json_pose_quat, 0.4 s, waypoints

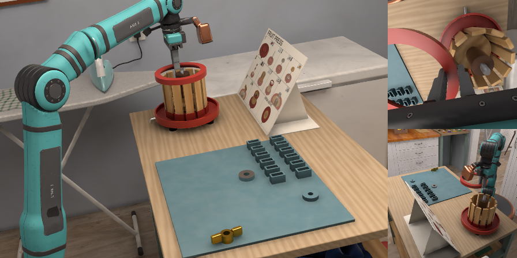R 548 472 247, 1 0 -100, -12 99 0, 20. Base. Camera 486 -1265 820, 5 90 -43, 99 -11 -11
{"arm": {"position": [0.548, 0.472, 0.247], "rotation": [0.004, -0.060, 0.998, -0.001], "gripper": 0.020}, "base": [0.000, 0.000, 0.000]}

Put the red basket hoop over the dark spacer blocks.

{"arm": {"position": [0.561, 0.591, 0.237], "rotation": [0.002, -0.061, 0.998, 0.002], "gripper": 0.000}}
